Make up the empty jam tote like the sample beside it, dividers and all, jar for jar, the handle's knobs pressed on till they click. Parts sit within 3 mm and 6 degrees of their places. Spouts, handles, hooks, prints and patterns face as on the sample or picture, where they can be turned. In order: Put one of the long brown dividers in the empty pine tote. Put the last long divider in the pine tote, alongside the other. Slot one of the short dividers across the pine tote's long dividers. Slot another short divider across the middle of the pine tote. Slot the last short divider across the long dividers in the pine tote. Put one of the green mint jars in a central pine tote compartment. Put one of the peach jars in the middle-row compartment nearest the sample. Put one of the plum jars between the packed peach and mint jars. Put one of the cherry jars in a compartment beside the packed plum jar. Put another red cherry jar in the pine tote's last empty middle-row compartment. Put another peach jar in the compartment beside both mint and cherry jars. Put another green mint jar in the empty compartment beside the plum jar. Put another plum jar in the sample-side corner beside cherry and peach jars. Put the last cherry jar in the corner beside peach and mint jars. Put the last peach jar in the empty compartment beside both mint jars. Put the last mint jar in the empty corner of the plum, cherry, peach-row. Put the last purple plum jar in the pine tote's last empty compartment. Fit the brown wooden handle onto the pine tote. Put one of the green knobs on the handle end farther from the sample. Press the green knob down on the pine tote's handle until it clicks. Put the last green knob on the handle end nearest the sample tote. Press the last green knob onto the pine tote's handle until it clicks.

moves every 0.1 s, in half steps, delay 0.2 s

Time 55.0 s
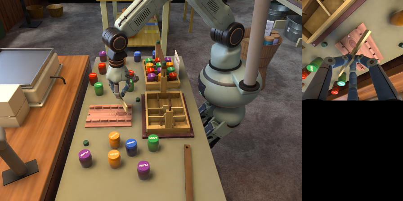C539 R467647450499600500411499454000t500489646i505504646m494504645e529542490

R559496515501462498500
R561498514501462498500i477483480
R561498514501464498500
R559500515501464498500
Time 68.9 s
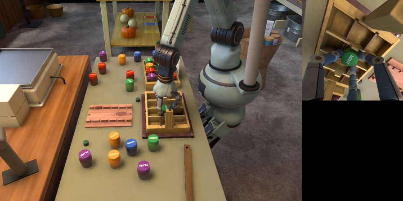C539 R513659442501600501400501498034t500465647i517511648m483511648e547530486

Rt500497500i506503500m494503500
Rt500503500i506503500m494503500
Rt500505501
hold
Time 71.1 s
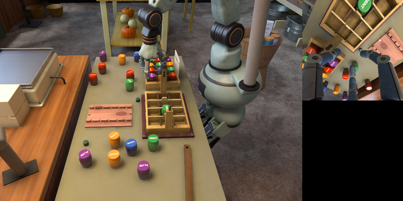C539 R497635476501600500403501475052t500458647i526515647m474515647e556519509

R452500598502486501500
R453500596502484501500
R453502596502484501500
R452502598502484501500
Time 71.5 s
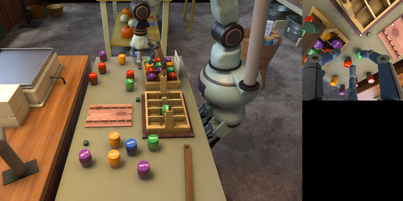C539 R486635498501600500407501464052t500458647i526515647m474515647e553520515

R451502599502484501500
R451502599502484501500
R452502598502486501500
R452504595502486501500
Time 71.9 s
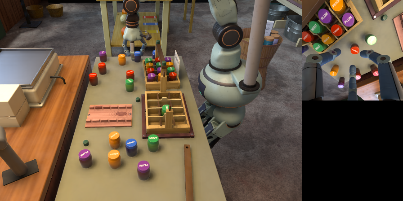C539 R476635519501600500412501453052t500458647i526515647m474515647e547523520

R452510595502484501500
R453516596502484501500
R455530593502484501500
R458544585502484501500
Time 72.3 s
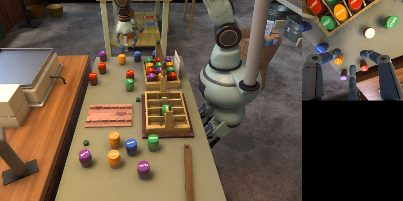C539 R465636541501600500418501443052t500458647i526515647m474515647e538528527

R467558564501486503500
R479566543501486503500
R490556522502488501500
R496538507502492501500
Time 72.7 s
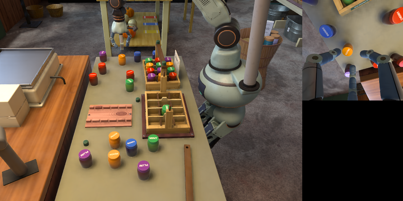C539 R457645559500600500425500433052t500458647i526515647m474515647e528538536

R498518499
R501506498
hold
hold
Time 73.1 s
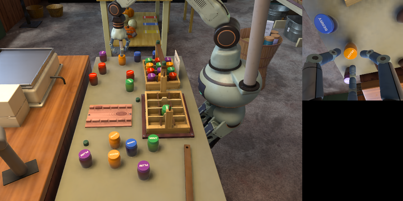C539 R455654562500600500430500429052t500458647i526515647m474515647e523543538

R500508500500498500500t500501500i510505500m490505500
R499518502
R499526502
R500530500
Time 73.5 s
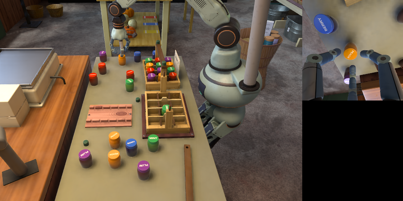C539 R455655562500600500430500428054t500459647i528516647m472516647e523543538

R501526498
R498518499
R500508500
R500502500
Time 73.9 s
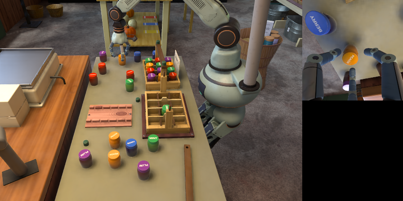C539 R455661562500600500430500428066t500459647i536520647m465520647e521545539

hold
hold
Rt500505500i493496500m507496500
Ri496498502m504498502
Ri496498502m504498502
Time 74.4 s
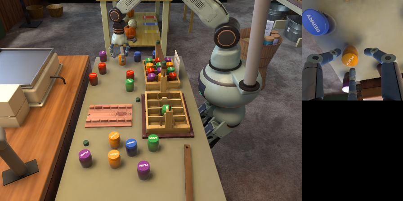C539 R455662562500600500430500428066t500459647i536520647m464520647e520546539

Ri495498501m505498501
Ri493497500m507496500
Ri493496500m507496500
Ri493496500m507496500
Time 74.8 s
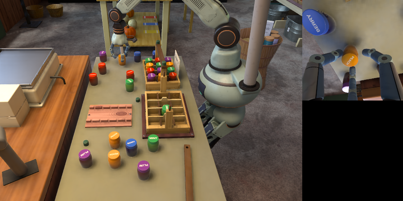C539 R455662562500600500430500428055t500464647i531517649m469518649e520546539

Ri493496499m507496499
Ri492495499m508495499
Ri493496498m507496498
Rm506497498
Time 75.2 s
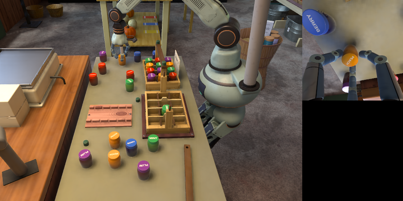C539 R455662562500600500430500428042t500464647i522513648m478513648e520546539

Ri493496498m508496497
R500498500i491495497m510495496
R500486500500502500500t500502499i490495496
R500470500500506500500t500504499i489496496m510496496
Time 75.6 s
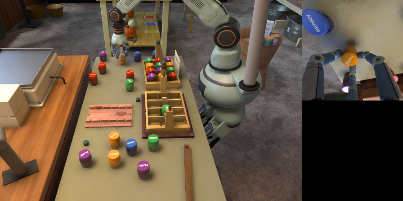C539 R455662562500600500430500428036t500463647i518510648m482510648e520546539

R501442498500512500500t500506498i488498495m511497495
R503420495500514500500t500507498m512498495
R509404487500514500500
R514396478500516500500
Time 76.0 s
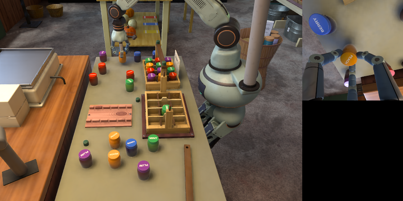C539 R455655562500600500427500432035t500463647i517509648m483509647e523543538

R522396467500516500500
R531406453500516500500
R539420437501516498500
R546436427499514497500
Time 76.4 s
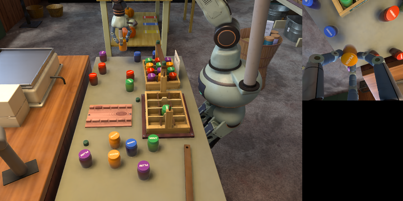C539 R458633557499600500420500441034t500464646i517510648m483510647e533533533

R551456416498514499500
R556472408498516499500
R557486406500516500500
R557496406500516500500
